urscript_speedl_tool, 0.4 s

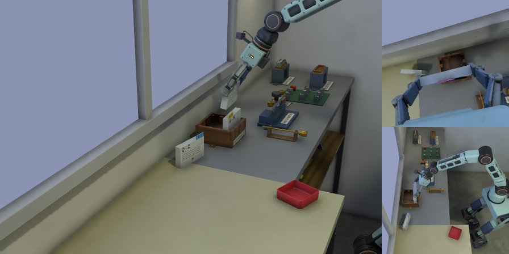R 137 548 1642, -50 86 15, 37 6 93, 124. Base. Camera 1551, 0 39 92, 100 0 0

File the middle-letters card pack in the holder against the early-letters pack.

speedl(in_tool([0.005, 0.051, 0.144, -0.04, 0.09, 0.12]), a=5)
rq_move(40)
set_base([0.000, 0.000, 0.000])
